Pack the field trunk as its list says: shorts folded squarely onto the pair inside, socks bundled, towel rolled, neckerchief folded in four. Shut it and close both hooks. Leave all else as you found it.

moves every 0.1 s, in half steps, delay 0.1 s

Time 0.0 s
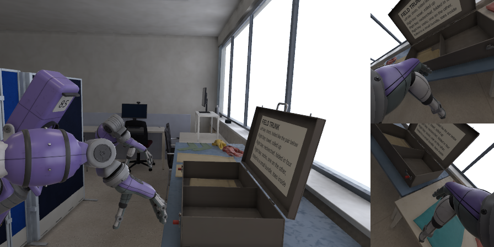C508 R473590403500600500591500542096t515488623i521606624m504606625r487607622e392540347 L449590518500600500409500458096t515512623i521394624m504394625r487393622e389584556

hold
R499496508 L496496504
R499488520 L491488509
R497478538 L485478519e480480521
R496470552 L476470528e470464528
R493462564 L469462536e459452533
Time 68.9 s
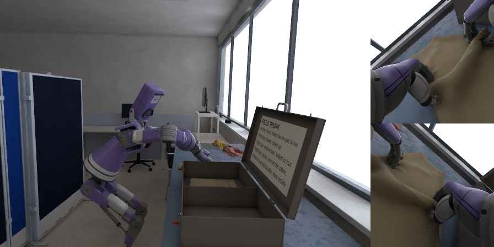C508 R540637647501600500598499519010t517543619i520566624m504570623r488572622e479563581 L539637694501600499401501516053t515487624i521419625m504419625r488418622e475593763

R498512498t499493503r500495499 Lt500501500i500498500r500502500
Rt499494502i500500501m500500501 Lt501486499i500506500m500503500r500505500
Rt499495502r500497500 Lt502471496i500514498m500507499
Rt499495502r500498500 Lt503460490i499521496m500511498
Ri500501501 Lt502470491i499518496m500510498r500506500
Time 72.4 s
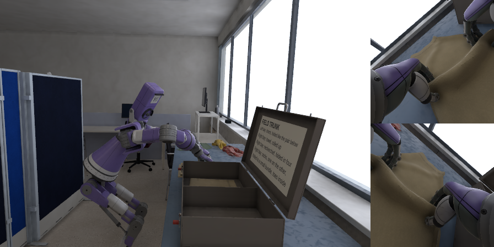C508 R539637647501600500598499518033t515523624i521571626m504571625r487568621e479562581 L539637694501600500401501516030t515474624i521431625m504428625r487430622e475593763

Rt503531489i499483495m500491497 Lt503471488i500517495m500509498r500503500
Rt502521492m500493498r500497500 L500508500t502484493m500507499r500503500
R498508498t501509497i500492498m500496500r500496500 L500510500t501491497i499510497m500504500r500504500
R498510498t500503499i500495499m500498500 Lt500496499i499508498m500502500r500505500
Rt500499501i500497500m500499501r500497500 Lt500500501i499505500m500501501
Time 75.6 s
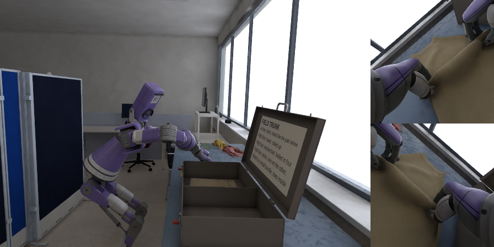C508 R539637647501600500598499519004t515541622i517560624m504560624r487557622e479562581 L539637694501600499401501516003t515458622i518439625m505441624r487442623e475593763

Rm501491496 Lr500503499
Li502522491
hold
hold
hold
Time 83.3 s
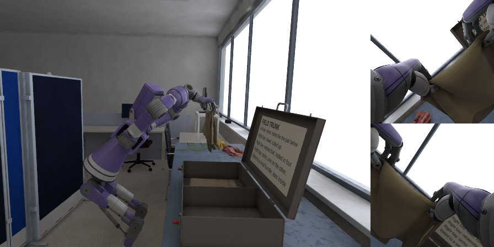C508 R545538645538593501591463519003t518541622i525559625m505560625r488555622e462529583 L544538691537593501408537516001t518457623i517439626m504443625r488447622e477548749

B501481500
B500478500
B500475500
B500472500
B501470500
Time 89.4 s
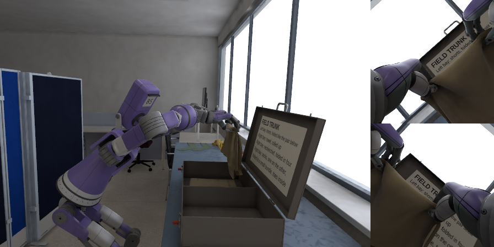C508 R565552555566576501574435519002t515543622i516560625m505559625r488555622e470538489 L566552601565576501425564516001t518457623i517439626m504443625r488447622e482564664

R526528500501500492500e518526501 L526526502501500492500
R524528500498500494500e520530501 L524528502500500494500
R524530500498500494500i503477490 L524530500500500494500
R524528502500500494500 L524532502500500494500t502470483
R524530502500500494500t503529484m500489495 L524530502500500494500
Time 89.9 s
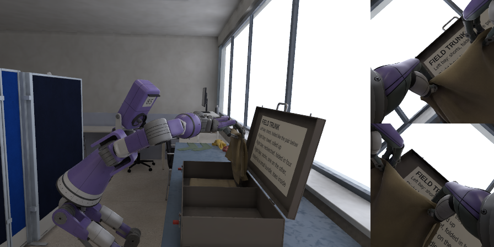C508 R572560556570571501570431519003t518542622i525559626m505560625r488555622e475545490 L573560601570571501430569516001t518457623i517439626m504443625r488447622e483570665

R524532500500500494500t501531483i491480491 L524530502498500494500
R522534500500500494500t501532483i489483492 L524532500498500494500
R516534499 L516534499500500496500
R508534501i491481491r500498499 L506534500
R496534500500500504500i496478490 L494534500500500502500
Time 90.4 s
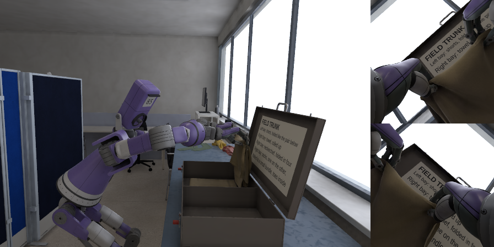C508 R578569556573568501567428519003t516542622i523559626m504560625r488555622e478551491 L578569602573568501432572516001t518456622i517439626m504443625r488447622e484576664

R484532499499500508500 L484532501499500508500
R476528498499500508500i490481492m500487494 L476528500499500510500e493500512
R472526500499500510500 L474526498499500510500
R474526500499500510500i492479491 L474526498499500510500
R474528500499500512500i500476489 L474528500499500512500
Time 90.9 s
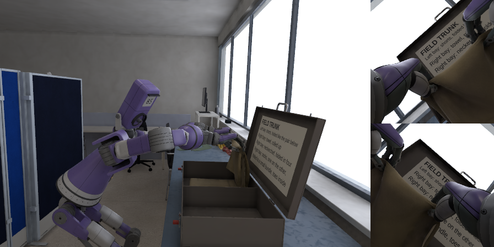C508 R573577556568573501572433519002t516542622i518560626m503559625r487554622e478553489 L573577601568573501428567516001t518457622i517439626m504443625r488447622e483578666

R476528498501500512500 L476528500501500512500
R476526498501500512500 L476528500501500512500
R476528498499500512500 L476530500499500512500
R478528500499500512500 L478528498499500512500
R480526501499500510500 L482526501501500510500
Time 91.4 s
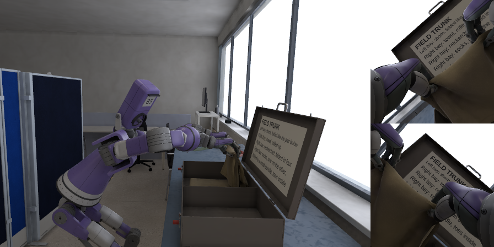C508 R566585555560580501578441519002t516542623i519560626m503559625r487554622e477553487 L567585601560580501421559516001t518457623i517439626m504443625r488447622e481580669

R484524501499500510500 L484522499501500508500
R488516499 L488518499499500508500
R492510499500500504500 L492510499
R496506500 L496504500
R498502500500500502500 Le500492500
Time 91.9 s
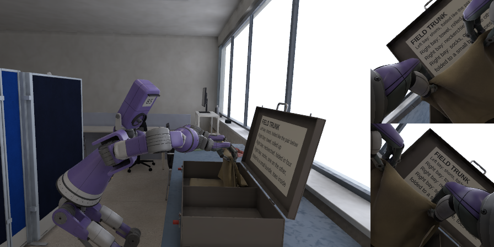C508 R562590555555583501582446519002t516542623i519559626m503559625r487554622e476553486 L563590601555584501418554516001t518457623i517439626m504443625r488447622e480582670

hold
hold
L498500500500500502500
hold
hold
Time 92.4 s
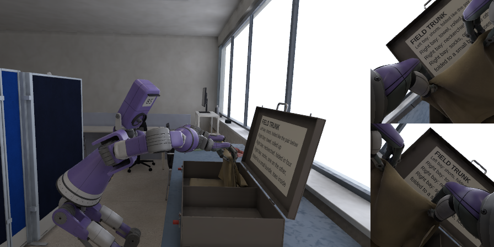C508 R562590555555584501582446519002t516542623i519559626m503559625r487554622e476553486 L563590601554584501417553516001t518457623i517439626m504443625r488447622e480581670

hold
hold
hold
hold
R504504500 L504504500
R506510500e506514500 L506510500500498500500
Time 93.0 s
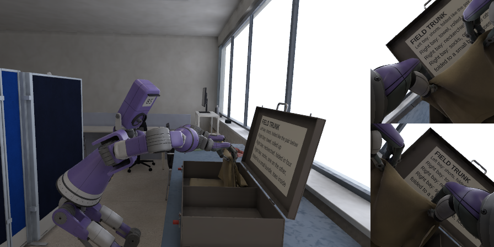C508 R562590555555584501582446519002t516542623i519559626m503559625r487554622e476553486 L563590601554584501417554516001t518457623i517439626m504443625r488447622e480581670

R504516498500500502500 L504514500500498502500
R500516498502500504500 L498516498500500504500
R486512499501500508500 L486512499499500508500
R472508500499500510500 L472508500499500510500
R466504500499500510500 L466504500499500510500
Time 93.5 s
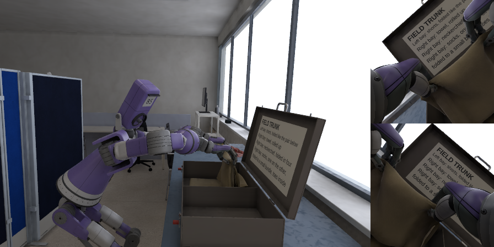C508 R561594555551586501584450519002t516542623i519559626m503559625r487554622e477555486 L562594601551586501415550516001t518457623i517439626m504443625r488447622e481582669

R464504499499500510500 L466504500499500510500
R466506500499500510500 L466506500499500510500
R468506500499500510500 L466506500501500510500
R466508498499500512500 L466508500501500512500
R466508498501500512500 L468508500499500512500e496490506
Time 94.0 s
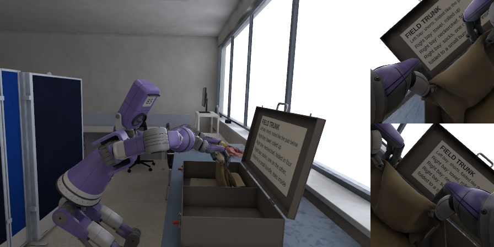C508 R552595555544590501588457519002t516542623i519559626m503559625r487554622e474552483 L552595601543590501411542516001t518457623i517439626m504443625r488447622e479581672

R468512500501500514500 L468512500499500512500
R470512500499502514500 L468512500501500514500
R470514500499500514500t504532483 L470514500501498514500
R468514500499500514500 L470512498499498514500
R470514500499500514500 L470514498499500514500
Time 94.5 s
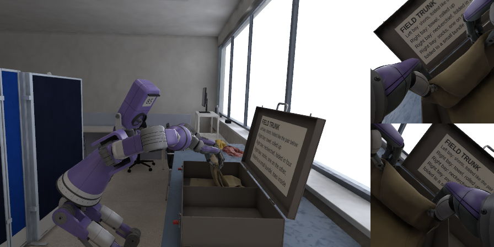C508 R543599555532595501593468519002t516542623i519559626m503559625r487554622e472550482 L544599601532595501406532515001t518457623i517439626m504443625r488447622e478580673

R472514500499500512500 L470516500501500514500
R472518500499500512500r500498500 L472518500501500512500
R472520500501500512500t504532482e498508494 L472520498499500512500
R474520498501500512500 L474522498499500512500
R474522498499500512500 L476522500499500512500
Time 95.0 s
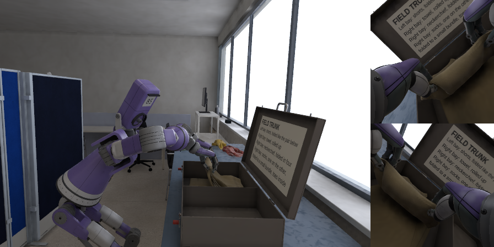C508 R535604555522598501596479519002t516541623i519559626m503559625r487553622e471550481 L535604601521598500403521515001t518457623i517439626m504443625r488447622e477581674

R476524500499500512500 L476524500499500512500
R476526500499500512500 L476524500499500512500e498500502
R478526498499500512500 L478526500501500512500
R480526499499500514500 L480526501501500512500
R482528501501500512500 L480528499499500512500
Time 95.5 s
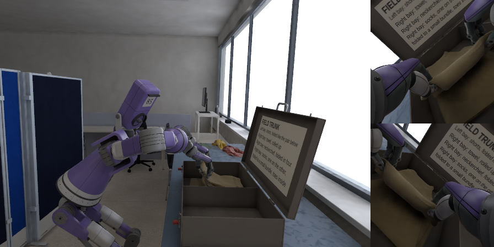C508 R528610554511599500598489519002t516541623i519559626m503558625r487553622e471552480 L529611601511599500402510515001t518457623i517439626m504443625r488447622e477582675

R482530501501500508500 L482530499499500510500
R484532499499500508500 L486532499499500508500
R488530499499500508500 L488530501499500508500
R490528499499500508500 L490528501499500508500
R490524499500500506500 L492526499500500506500
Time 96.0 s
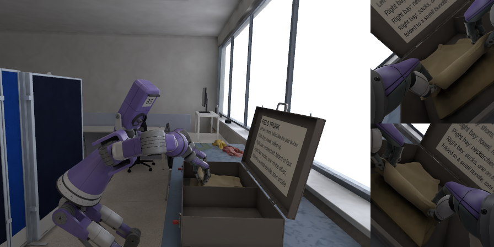C508 R524619555503600500598497519002t516541623i519559626m503558625r487553622e472554480 L524619601502600500401502515001t518457623i517439626m504443625r488447622e476586675

R494518500500500504500 L494518500500500504500
R496512500500500504500 L494512500
R498506500 L496506500500500502500
hold
hold
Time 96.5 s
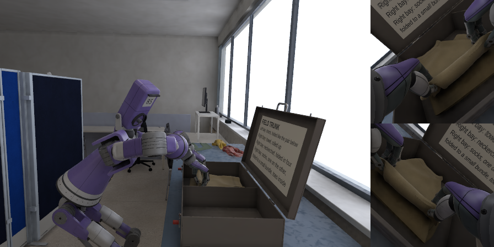C508 R523622554499600500598501519003t516541623i519559626m503558624r487553622e473555480 L523622601499600500401499515001t518457623i517439626m504443624r488447622e475588676

hold
R498500502
R496502502 L498502498
R494504500500500502500 L496504498500500502500
R492508499500500504500 L494506500502500504500
R492508499500500504500 L492506499502500504500
R492508499502500504500 L492508499500500504500
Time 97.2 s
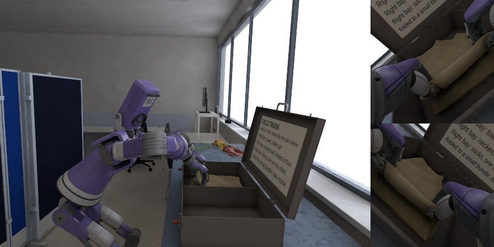C508 R522623555498600500598502519003t516541623i519559626m503558624r487553622e473555480 L522623600498600500401498515001t518457623i517439626m504443624r488447622e476588675

R492506499502500506500 L492508499500500504500
R490506499 L492508499500500504500
R492506501500500504500 L492508499500500506500
R494506500500500504500e502510498 L494506500
R496506500 L496504500
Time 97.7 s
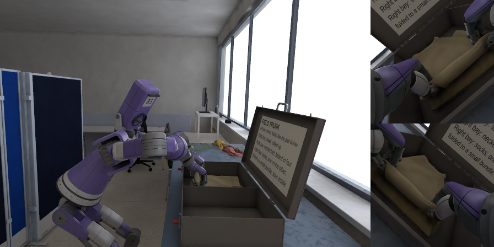C508 R519625555495600500598505519003t516541623i519559626m503558624r487553622e473556480 L520625600494600500401494516001t518457623i517439626m504443624r488447622e475589675

R496504500 L496502500
L498502500500500502500
hold
L500500500
hold
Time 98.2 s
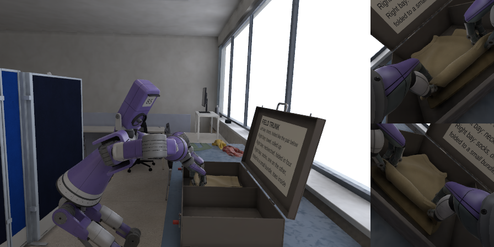C508 R519626555494600500598506519003t516541623i519559626m503558624r487553622e473557480 L520626600493600500401493516001t518457623i517439626m504443624r488447622e475589675

Rt503528486i501480492m501493497r500502500 Lt501474487i503520492m501507497r500498500
Rt501508495i501494497m501502499r500509500 Lt499494496i503507497m500497499r499491500
Rt499487501i501509500m500511501r500516500 Lt497515501i502493499m500487500r500483500
Rt498481501i499513500m500513501r501512499 Lt495521502i500488500m500486501r500487499
Rt498479502i500514500m500513501r500510500 Lt496522501i500487500m500487501r500491499
Ri500508500m500506500r500507500 Lt498513501i500492501m500494501r500494500
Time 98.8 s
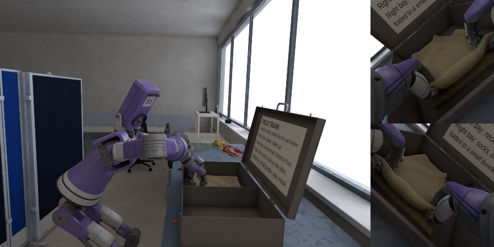C508 R519626555493600500598506519020t516532624i521566625m504567625r487566622e473557480 L519626600493600500401493516020t516468624i521434625m504433625r487433622e475589675

Rt500496500i500502500m500501500r500505500 Lt500504500i500498500m500499500
Rt500501500i500499500 Lt500499500i500501500
hold
hold
R500492500 L500492500
R502482500 L500482500500500498500e502484500
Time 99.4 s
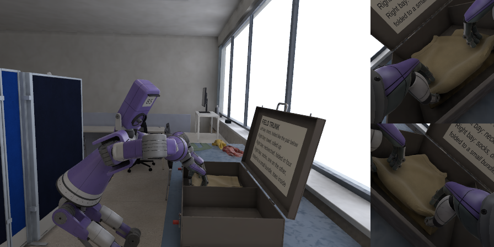C508 R519626555493600500598506519037t515521625i521573625m504572625r488573621e473557480 L520626600493600500401493516036t515479624i521428625m504428625r487427622e475589675

R502470498 L502470500
R502464498 L502464500
R504456500 L502456500500500498500
R504452500498500498500 L502452500
R502448498 L502448502
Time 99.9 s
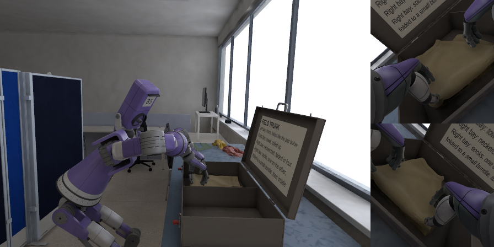C508 R519618554493600500598506519037t515521625i521573625m504572625r488573621e471553480 L520618600494600500401494516036t515479624i521428625m504428625r487427622e476585675

R500448496 L502448504500500498500
R500450494500502498500 L500450506
R501452492e485486491 L497452508500500498500
R501450488500500496500e483490489 L495450510500500496500
R499450486e481488489 L493450512500500496500
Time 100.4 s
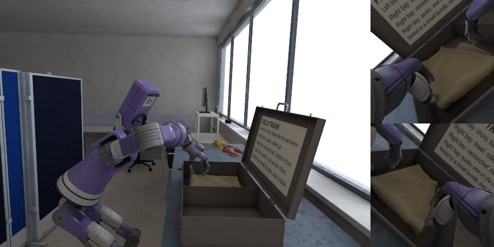C508 R520605553496600500598504518037t515521625i521573625m504572625r488573621e467548479 L520605601496600500401496516036t515479624i521428625m504428625r487427622e477579675

R497452486500500496500e481488489 L493452514500500496500
R497452486500500496500e483490491 L493452514
R497458488 L495456512500500496500
R499464488500500498500 L495464510
R499474492 L498474506
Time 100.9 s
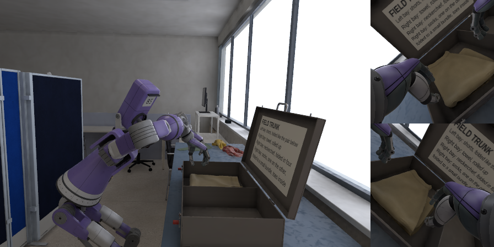C508 R519592550499600500598501519037t515521625i521573625m504572625r488573621e462545476 L518592605500600500401500516036t515479624i521428625m504428625r487427622e475572676

R498482494 L498484504
L500492502
hold
L500500500
hold
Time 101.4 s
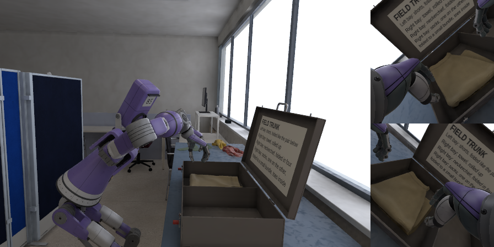C508 R519588548499600500598501519037t515521625i521573625m504572625r488573621e461544475 L518588606500600500401500516036t515479624i521428625m504428625r487427622e475571676

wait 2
B500502500
B500504500
B499505500
B499506500
R500500500500500498500 B499508500
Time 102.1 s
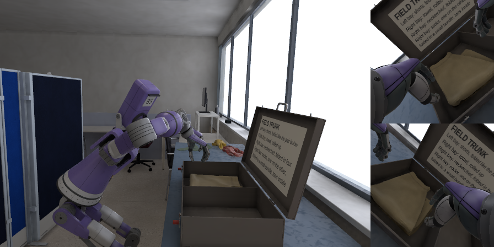C508 R519588550499600500598501519037t515521625i521573625m504572625r488573621e461544477 L518588607500600500401500516036t515479624i521428625m504428625r487427622e475571677

B500510500
B500511500
B499512500
B498513500
B498515500
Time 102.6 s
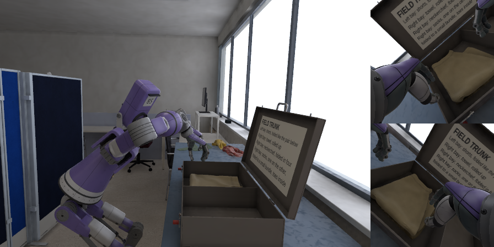C508 R518588555500600500598500519037t515521625i521573625m504572625r488573621e460544482 L517588613500600500401500516036t515479624i521428625m504428625r487427622e475571683

B499516500
B499518500
B499519500
B498521500
B498522500
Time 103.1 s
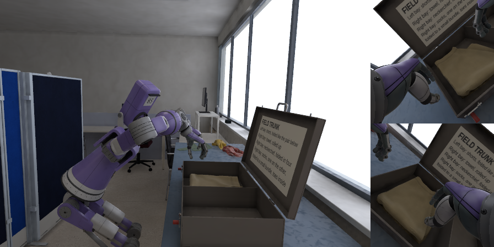C508 R518588565500600500598500519037t515521625i521573625m504572625r488573621e459544491 L517588622500600500401500516036t515479624i521428625m504428625r487427622e474571692

B498523500
B498524500
B498525500
B498527500
B498528501
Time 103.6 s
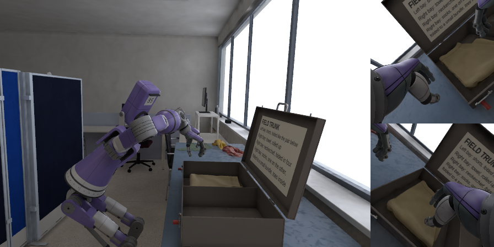C508 R516588577500600500598500519037t515521625i521573625m504572625r488573621e458544503 L515588635500600500401500516036t515479624i521428625m504428625r487427622e473571704

B498529501
B498530500
B497530500
B497532500
B497533500
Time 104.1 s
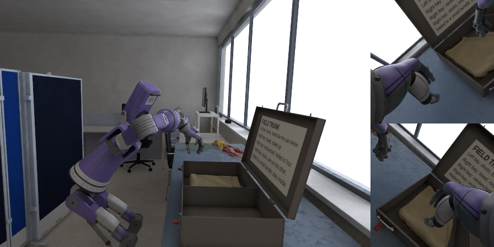C508 R515588593500600500598500519037t515521625i521573625m504572625r488573621e457544519 L514588651500600500401500515036t515479624i521428625m504428625r487427622e471571720

B498535500
B498535500
B497535500
B497536500
B497537500
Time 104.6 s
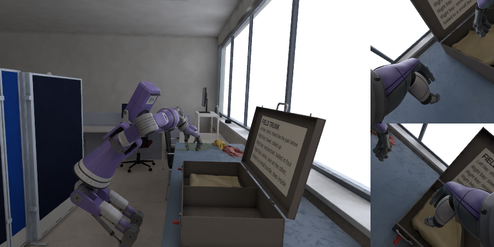C508 R513588612500600500598500519037t515521625i521573625m504572625r488573621e455544537 L512588669500600500401500515036t515479624i521428625m504428625r487427622e469571738

B497538500
B497539500
B497539501
B497540500
B496540500
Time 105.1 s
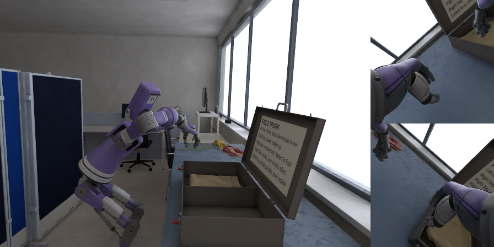C508 R511588632500600500598500519037t515521625i521573625m504572625r488573621e453544557 L510588690500600500401500515036t515479624i521428625m504428625r487427622e467571758

B496541500
B497542500
B497541500
B497542500
B496542501
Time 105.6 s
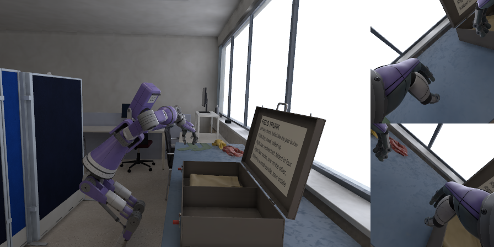C508 R509588654500600500598500519037t515521625i521573625m504572625r488573621e451544579 L508588711500600500401500515036t515479624i521428625m504428625r487427622e465571779

B496543500
B497543500
B497542500
B497542501
B496542500
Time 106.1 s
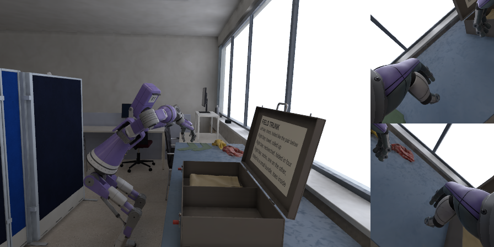C508 R507588677500600500598500519037t515521625i521573625m504572625r488573621e449544601 L506588734500600500401500515036t515479624i521428625m504428625r487427622e463571802

B496543500
B497542500
B497541500
B497542500
B497542500
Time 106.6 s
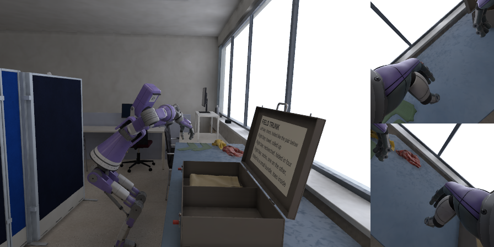C508 R505588699500600500598500519037t515521625i521573625m504572625r488573621e447544624 L504588756500600500401500515036t515479624i521428625m504428625r487427622e461571824

B497542501
B496542500
B496541500
B497539500
B497540500
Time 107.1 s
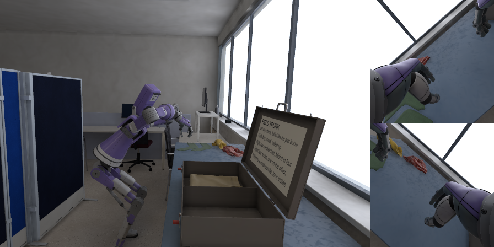C508 R503588721500600500598500519037t515521625i521573625m504572625r488573621e445544646 L501588779500600500401500515036t515479624i521428625m504428625r487427622e459571846

B497539500
B497538500
B497538501
B497538500
B497537500
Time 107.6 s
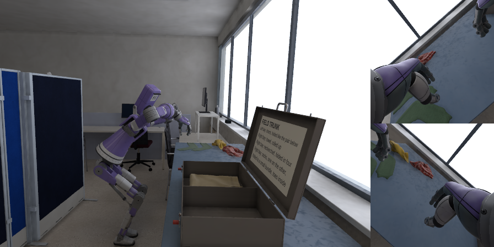C508 R501588741500600500598500519037t515521625i521573625m504572625r488573621e443544666 L500588799500600500401500515036t515479624i521428625m504428625r487427622e457571867

B497536500
B497535501
B497533500
B497533500
B498532500
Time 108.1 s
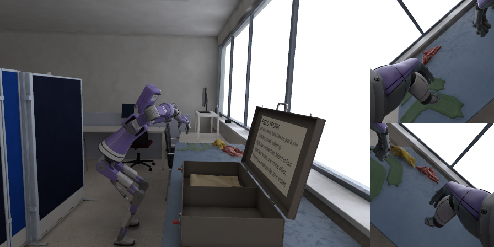C508 R499588760500600500598500519037t515521625i521573625m504572625r488573621e441544685 L498588818500600500401500515036t515479624i521428625m504428625r487427622e455571886

B498531500
B498529500
B497529500
B498528500
B498527500
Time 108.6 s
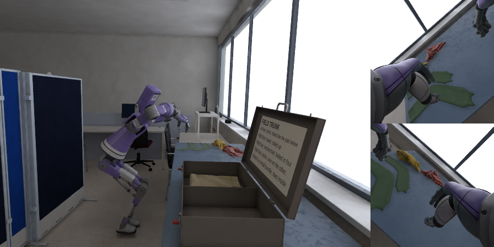C508 R497588776500600500598500519037t515521625i521573625m504572625r488573621e440544701 L496588834500600500401500515036t515479624i521428625m504428625r487427622e453571902

B498525500
B498524500
B498523500
B498522500
B498520501
